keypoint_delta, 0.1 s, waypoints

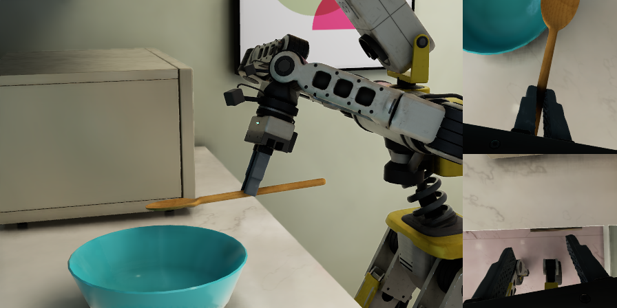R 74 322 1538, -33 93 -15, -41 0 91, 64. L 28 317 1081, -34 91 -24, -23 17 96, 10. Camera 465, 0 23 97, 100 1 0

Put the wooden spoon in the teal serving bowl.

R500500500 L484489424516502483508502502
